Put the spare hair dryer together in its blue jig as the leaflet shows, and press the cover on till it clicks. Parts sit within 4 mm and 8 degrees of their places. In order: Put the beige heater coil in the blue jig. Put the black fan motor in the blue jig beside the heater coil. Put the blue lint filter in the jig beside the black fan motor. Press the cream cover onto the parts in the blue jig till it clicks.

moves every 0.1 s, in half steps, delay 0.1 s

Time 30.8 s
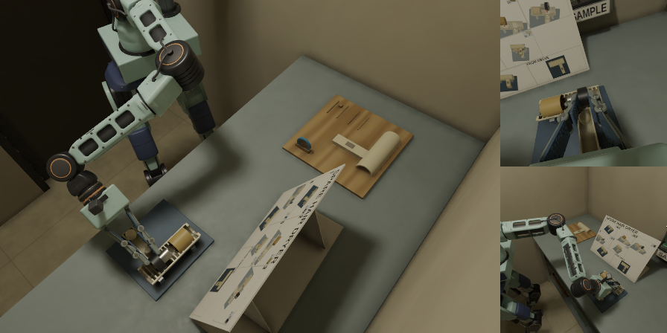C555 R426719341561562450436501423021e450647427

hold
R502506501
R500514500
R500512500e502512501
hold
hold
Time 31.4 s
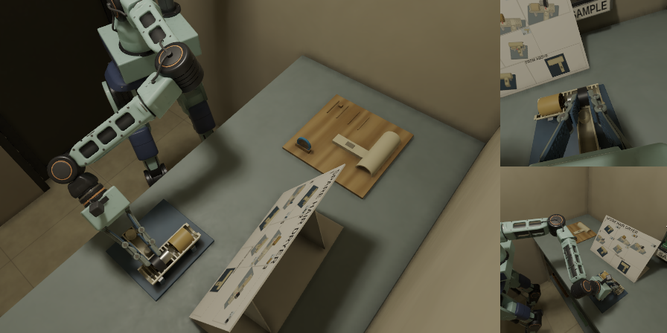C555 R426720341561562450436501423021e450649427

hold
R500502500500500500510
R500502500500500500506
R500500500
hold
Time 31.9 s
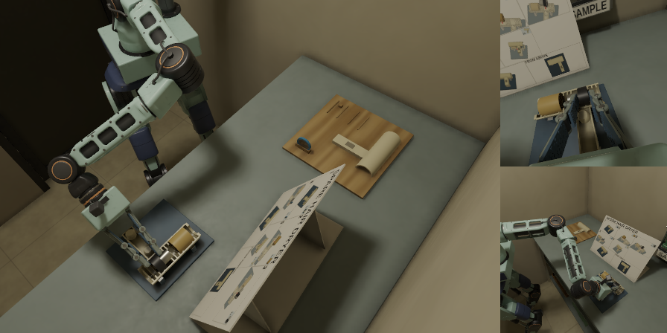C555 R426721341561562450436501423028e450649427

hold
hold
R497478503
R494456507
R491438510e509468506
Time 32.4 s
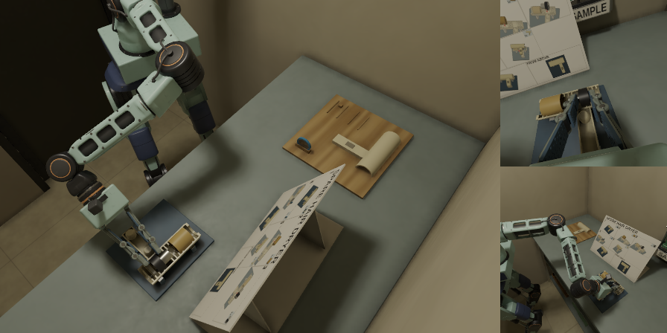C555 R426716341561562450436501423027e450646428

R493432513e507466506
R506442518e515466512
R522458526e529472522
R545476541e547480535
R563490552e562482549
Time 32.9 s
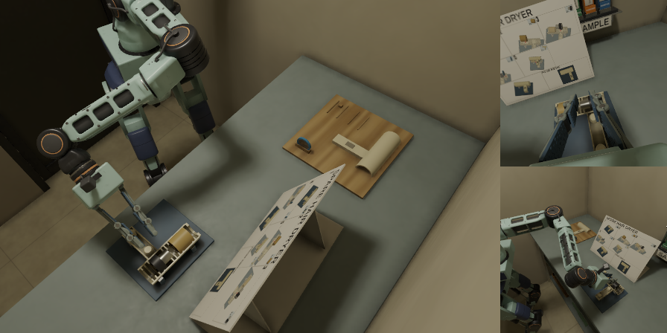C555 R430703348560562450436501424027e457638433

R577500562e571486562
R582504567e572488571
R585504570e570486578
R585504572e568486586
R583504571502500501500e561486590
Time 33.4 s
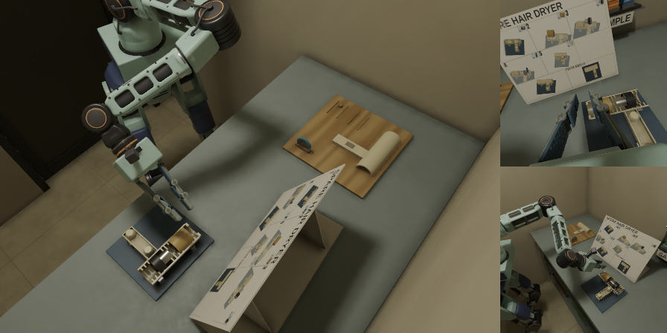C555 R452703366560562449435500424027e477634454

R583504571e554484595
R580504573e548484600
R578504574e540484601
R580502575e534482608
R580504575e528482615
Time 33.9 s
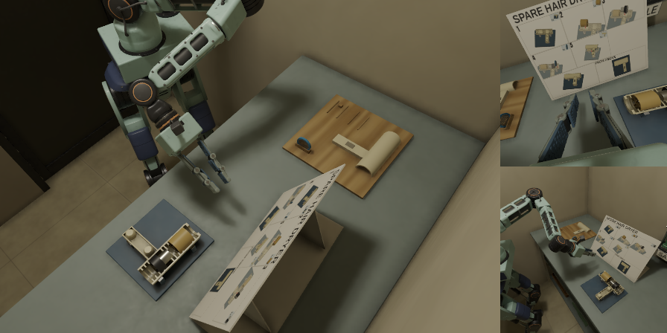C555 R474704387560562449435500424027e489629482

R578504574e519484617
R575504576e510480618
R577502578e501478622
R577504578500502500505e490482624
R575504578e481484619
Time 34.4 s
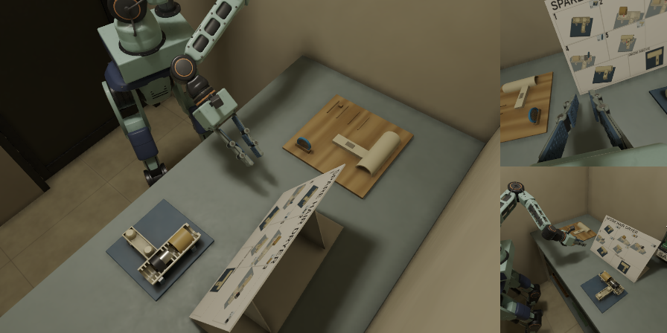C555 R494705408559562449435500424027e490625515

R574504579e473484611
R572506581502500501500e466482605
R572508581e462488598
R570520578e465500588
R566530573e468512574
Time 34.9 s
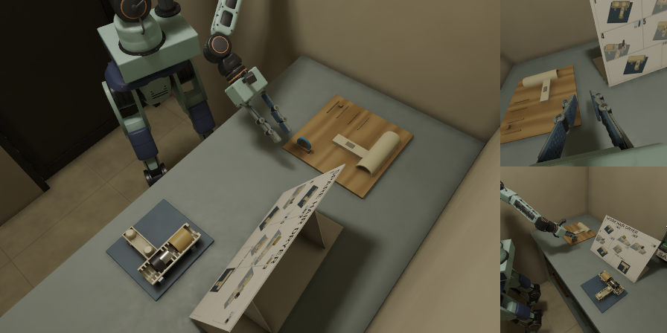C555 R514707430559563449434500425032e481622543

R551534557
R534528538
R516516519
hold
R500500500
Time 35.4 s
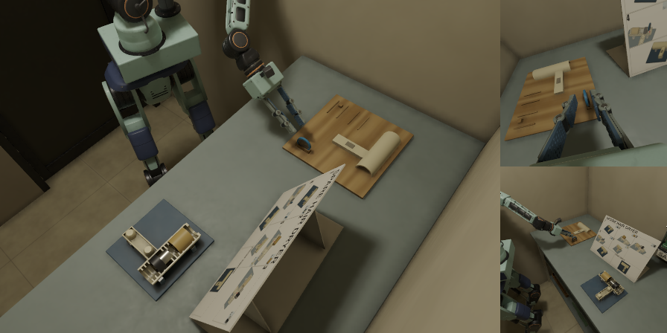C555 R522713439559563449434500425032e477625551

hold
R501502498
R506518493499500498500
R513534489497500495500e515564500
R516542488497498495500e512598509
R513540489497498495500e502614523
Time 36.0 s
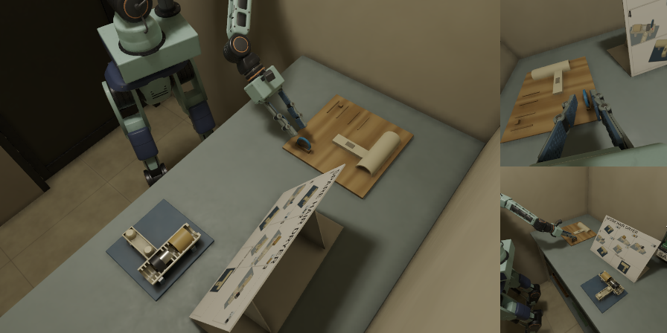C555 R524718438560561449434501424032e480637552

R511528490e497594520
R506518493e493566511
R503510497
hold
hold
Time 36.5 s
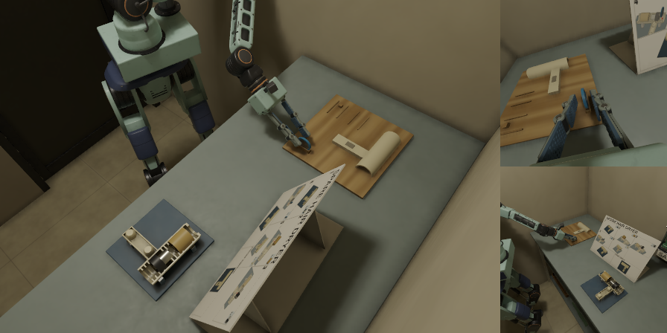C555 R526724436562560448435502424032e479652555

R500500500500500500468
hold
hold
hold
hold
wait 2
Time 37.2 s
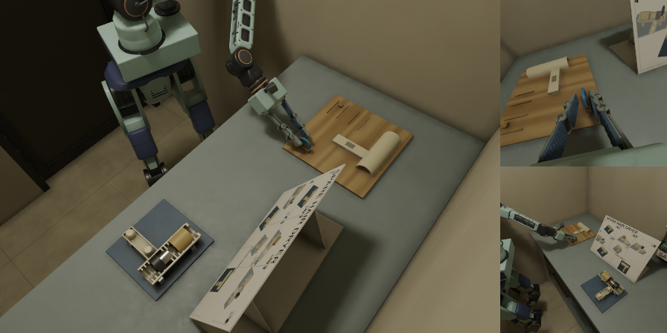C555 R526725436562560448435502424016e479652555

hold
hold
hold
hold
hold
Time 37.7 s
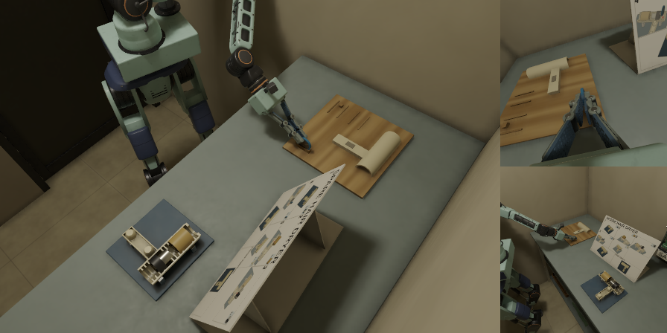C555 R526725436562560448435502424004e479652555

R498484499e493512513
R498468499
R496448499
R491432494
R482428483e506444491
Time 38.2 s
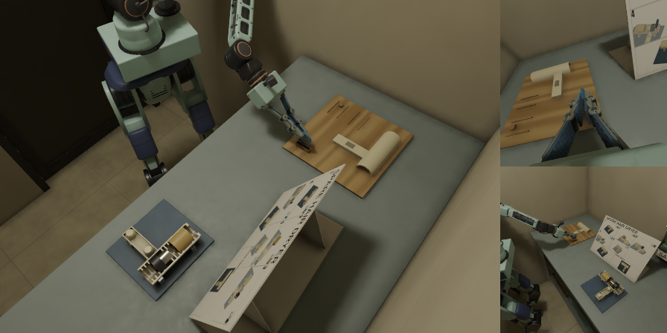C555 R525714435562560448435501424004e478645555

R470436472e511460480
R456452455e523478460
R442468444e532492440
R431484432e540508426
R426494427e543516408
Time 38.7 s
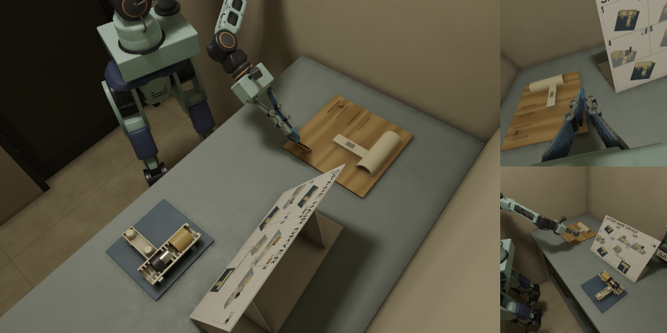C555 R512702422561560448435502424004e485640543

R424498426498500499500e538524396
R423500424e532522384
R423502424e526518379
R423500424e517516374
R422500426e506522373
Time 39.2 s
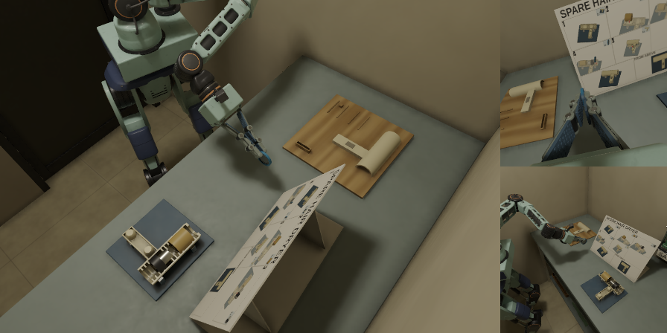C555 R491702401562559448435501424004e494645511

R422500426e498518375
R422500426498500499500e487508375
R422502426e476474372
R422500426e465446373
R422498426e450440375
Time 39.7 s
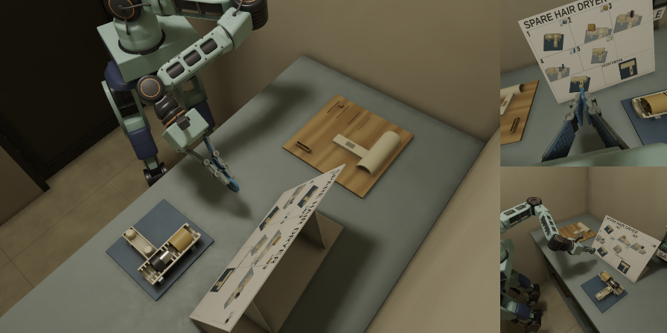C555 R469702381562558448435501424004e489642476

R422500426e446460389
R420500425e437468394
R420500425e434474404
R420498425e430490411
R424500426e433508423
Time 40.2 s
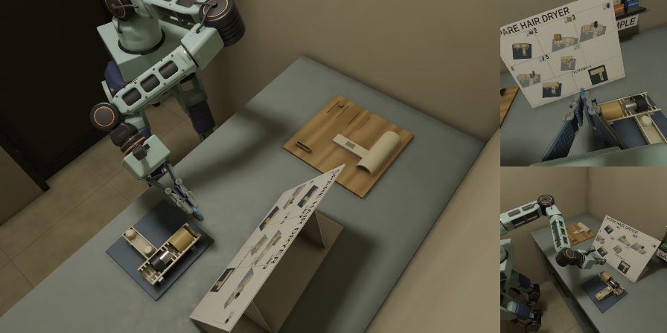C555 R448702360563558448436502423004e472634447

R424500426e432520428
R422500426e428520434
R422500426e425516439
R430504434e429518448
R444510446498500501500e442520462
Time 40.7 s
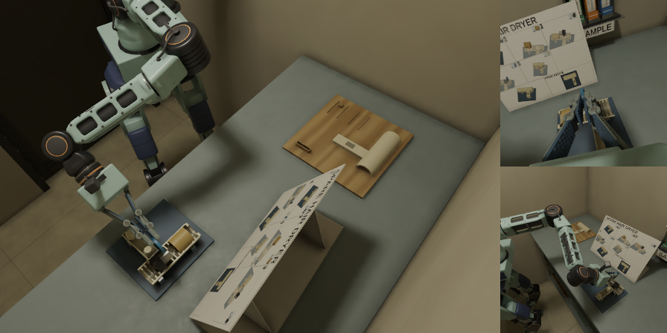C555 R428702340563558449436502423004e452639429

R461528461
R477544477
R492552490
R499550498e497532497
R502536501
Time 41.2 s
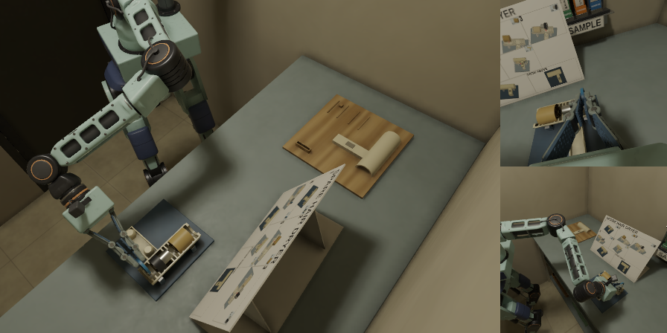C555 R422713334563558448436501423004e444646424

R501518502
hold
R500502500
hold
hold
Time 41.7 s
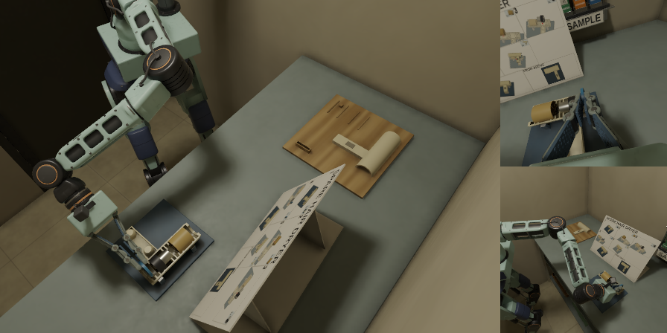C555 R422716334563558448436501423004e444647424

R500504500
R501508498
R501512498
R500514500
hold
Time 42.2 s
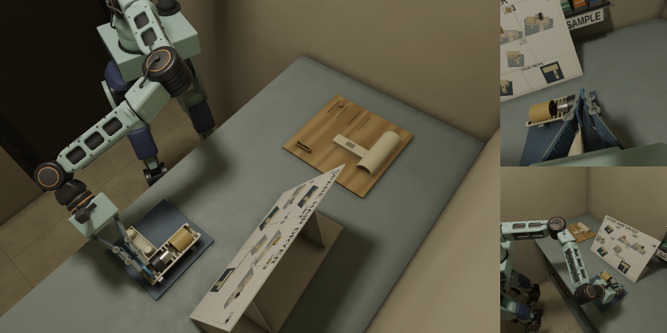C555 R423717334563558448436501423004e443648424

R499508502502500501500
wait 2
R499500502
R499492502
hold
R500498500
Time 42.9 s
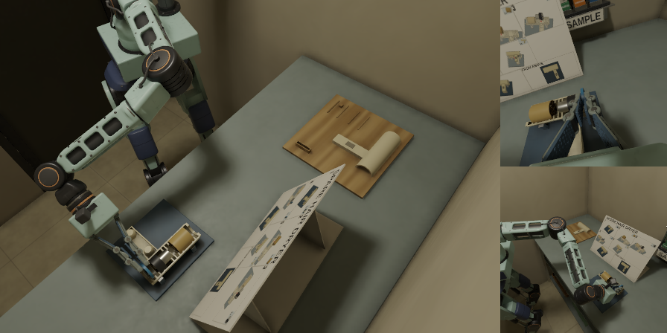C555 R422717334563558448436501423004e443647424

R500508500e500512500
R500512500
R500508500
hold
R500502500
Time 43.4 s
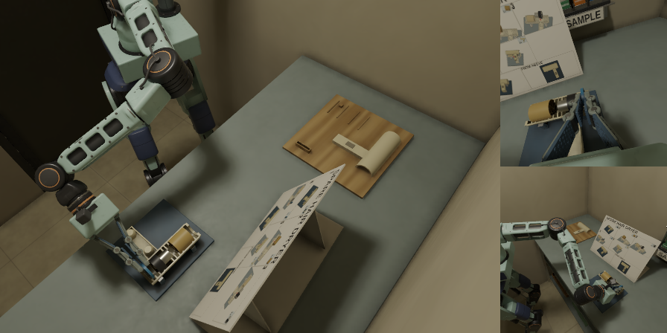C555 R422718334563558448436501423004e443649424

hold
R500502500
R500512500
R500522500
R500518500
hold
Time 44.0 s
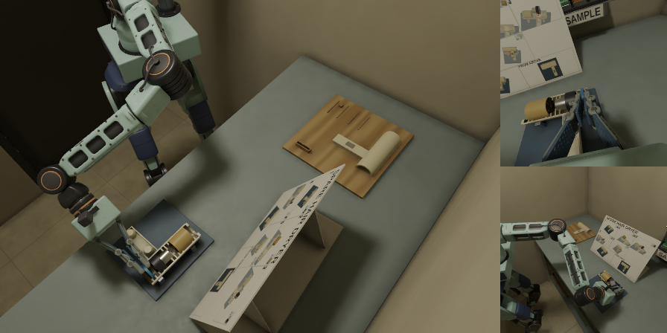C555 R422722334563558448436501423004e443651423

hold
R500500500500500500510
R500500500500500500504
hold
hold
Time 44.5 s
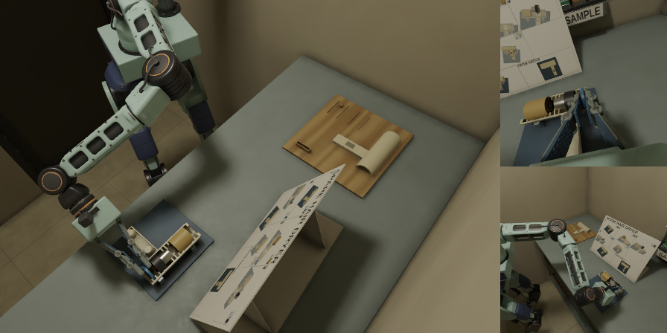C555 R422722334563558448436501423010e443651423

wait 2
R497478503
R494454507e506476500
R491436510
R495434511e501442502
R508442519e510440509
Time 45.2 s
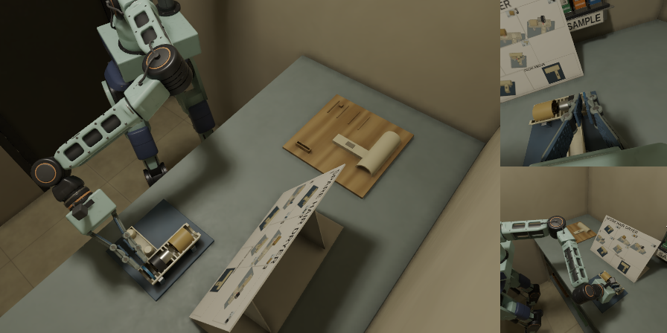C555 R421711336563558448436501423010e444642424

R524458525e526460517
R551478536e552474532
R571494545e564480541
R585504553501500498500e573484552
R591506555e577486562
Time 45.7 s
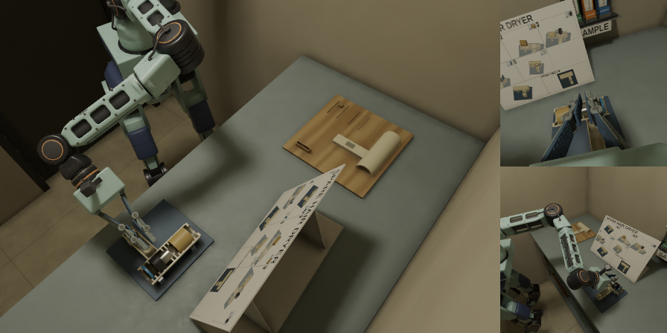C555 R433704345563558448436501424010e458634434

R593506555e573486567
R592506557e570486572
R592506557e563484574
R594508558e558482579
R594506558e554482585
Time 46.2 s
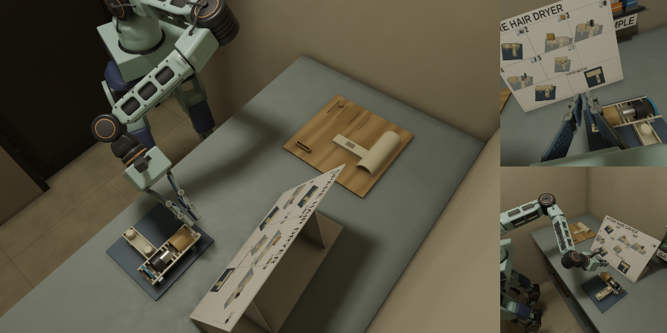C555 R458706361563558448435501424010e476629454

R592506557500500500507e546482584
R592506557e543482590
R593506555500500500514e536486590
R594508558e530486591
R592506557502500501507e524486591
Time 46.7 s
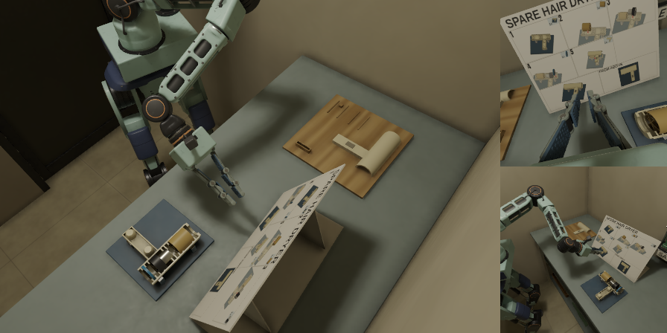C555 R484707377563558448435501424024e487625479

R592504557e518486589
R591506557500500500509e513488586
R594508558e508488587
R593506555500500500509e503492582
R594506558e500494579
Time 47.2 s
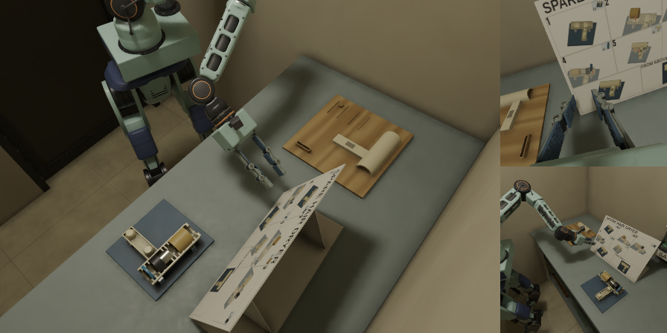C555 R509709393562558448435501424041e490622503

R594506558500500500508e496492571
R593506555e494496563
R592506557500500500508e493498560
R592504557e492500554
R592506557
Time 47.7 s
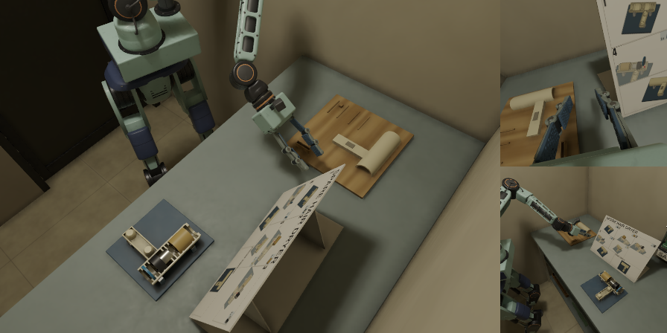C555 R535711409562558448435501424059e489621521

R592508557
R593510555e496516538
R591522555e501544544
R586532551e502564546
R566534540e503564536
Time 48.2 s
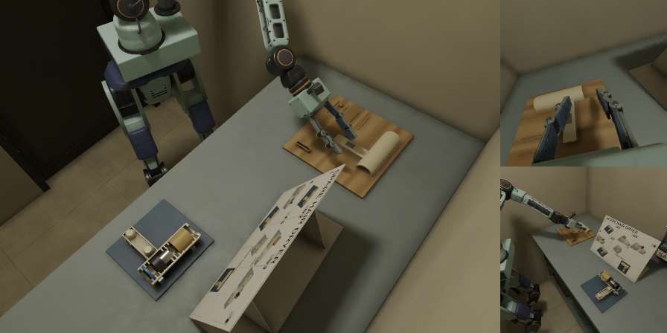C555 R560715425562559447435501424059e488629532

R542528528e502552523
R521516514e501530513
Re501514502
hold
hold
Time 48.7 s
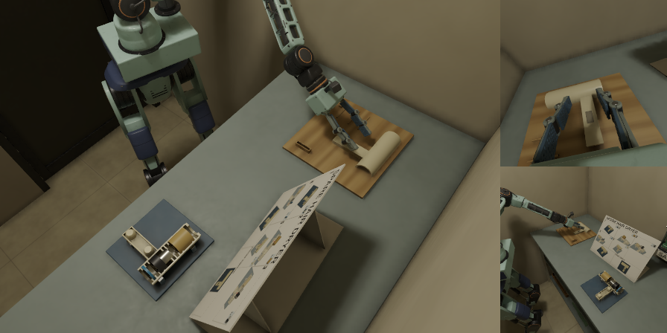C555 R568720430562558447435501424059e488636535

hold
hold
R506518493
R511534488
R514540487499502498500e505554497
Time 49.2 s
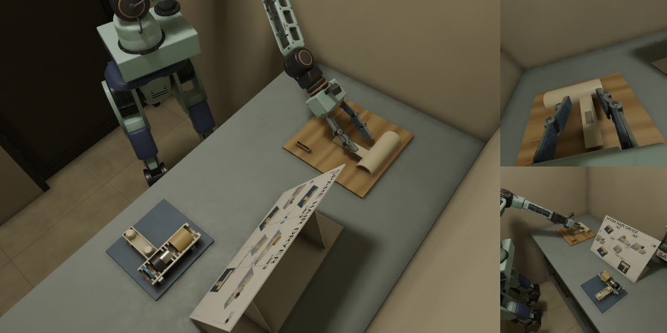C555 R569724428562558448435501424059e489639533

R513534491e506552500
R512526495500500500500e505536495
R508516494e504520491
R503510497e501510496
Re501504498
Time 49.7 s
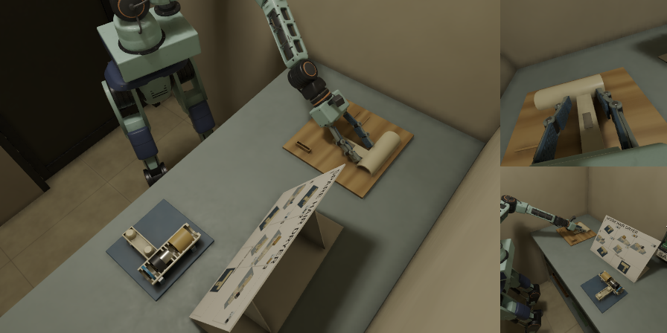C555 R571730427562558447434501425059e490647532

hold
R500500500500500500468
hold
hold
hold
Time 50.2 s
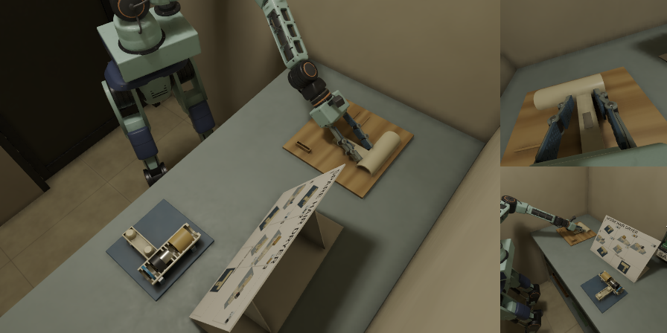C555 R571730427562558447434501425035e490648532

hold
hold
hold
hold
R496480501500500500490
R492458500
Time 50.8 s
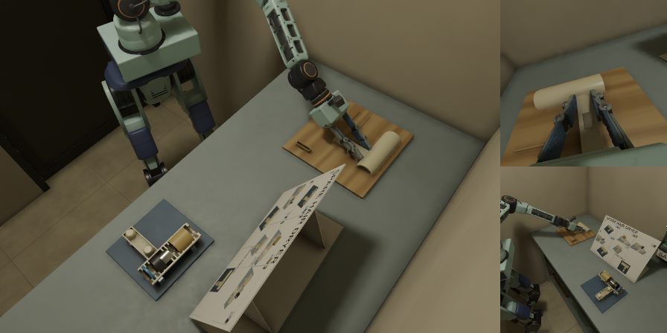C555 R571729427562558447434501425033e490646532

R487432501
R480418499
R466422497
R449436497
R427456493
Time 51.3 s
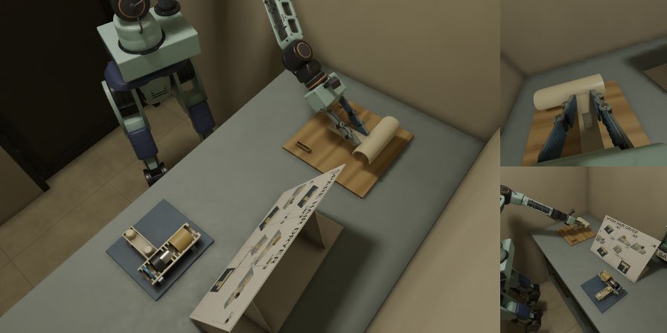C555 R563710426562558447434501424033e487628535

R410470489e487488526
R400486486e492506523
R397498483500500500500e498514514
R394500478e503518503
R393500474
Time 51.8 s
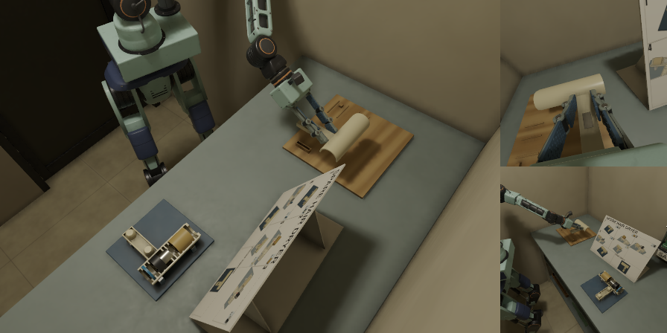C555 R536705422562558447435501424033e485629539

R394502472500500500500
R395502468e516518461
R397500467e519522451
R398500463e522520440
R397500459e522520423
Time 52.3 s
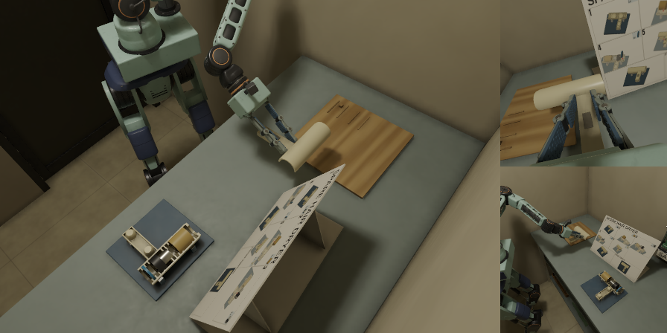C555 R508706413562558447435501424033e490633528

R402502458e519522410
R403502454e515524394
R404500450498498499500e513528388
R405500446e503526377
R408500443500500500500e494518374
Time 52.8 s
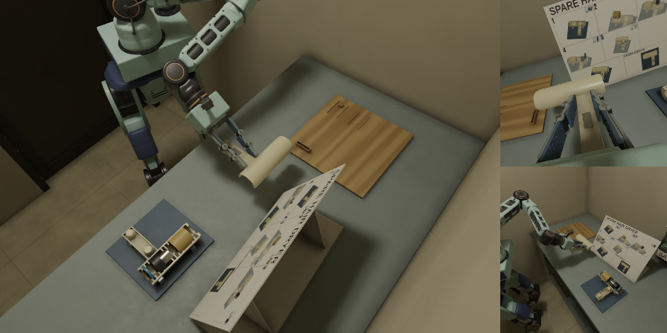C555 R481706400563557447435501424033e494640500

R408500441e474486361
R409502437e458452354
R413502436e441436361
R414500432e430438372
R417498429
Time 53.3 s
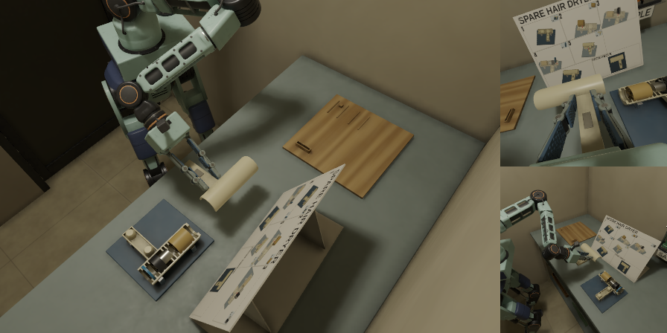C555 R457706383563557448436502424033e481629462

R418498427501500502500e428486403
R420500425e426488412
R421500421e428500421
R424500420e431516430
R430502422e435522440
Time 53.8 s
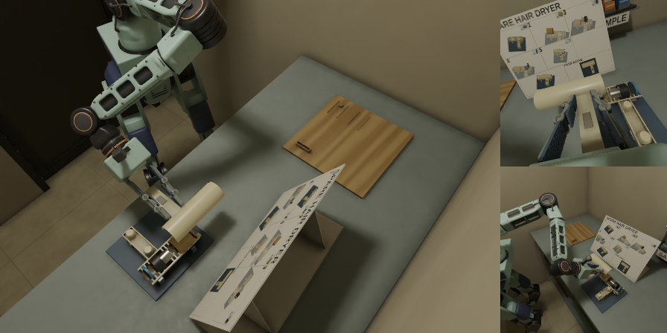C555 R436706361564558449436502423033e461629438

R439510426e441526449
R450520437e445532457
R466532456
R480534472
R491526487
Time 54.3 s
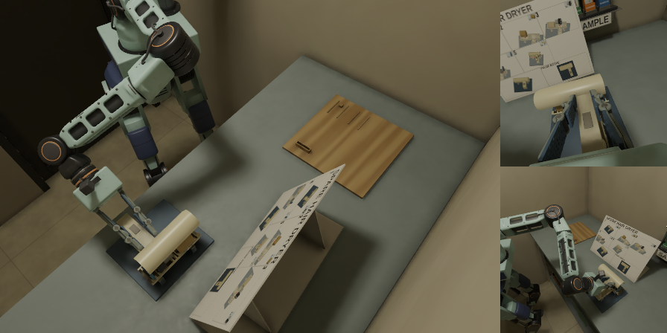C555 R424712347563558448436502423033e448636427

R497514495
hold
hold
R500500500
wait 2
R502506501
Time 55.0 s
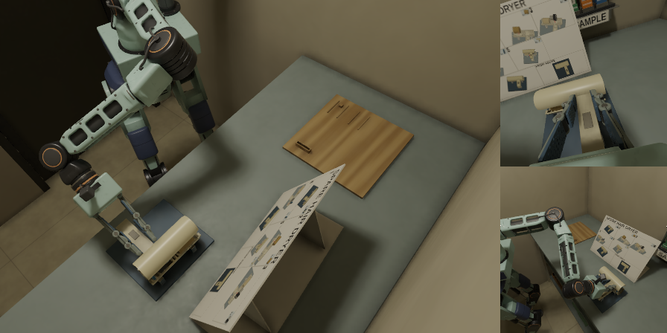C555 R423714346563558448435501424033e447637426

R502512499501500502500
R502520499503500503500
R500524500e499516498
R498526499e501524498
R500524500e499520498
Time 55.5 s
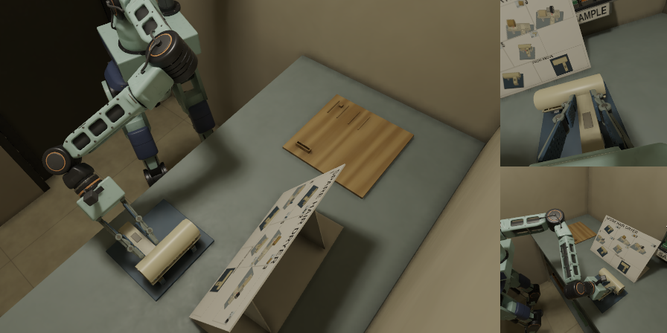C555 R424719346562559449436502424033e447641426

R502514501
hold
hold
R500502500501500502513
hold
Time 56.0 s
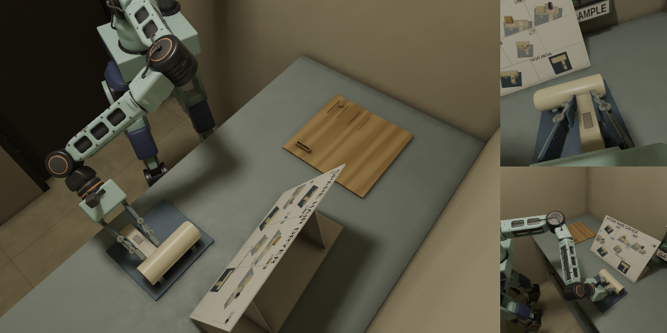C555 R424721346562559448435502424035e447642426

hold
hold
hold
hold
R503482497
R505466495
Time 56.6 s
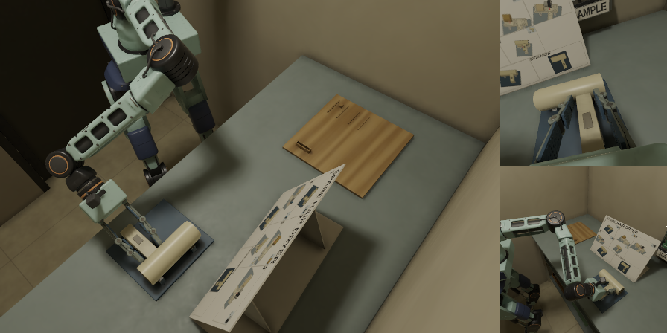C555 R424721346562559449435502424046e447641426

R512462495
R518468496
R526480496e516490510
R533490498e523496514
R537500499e523498514
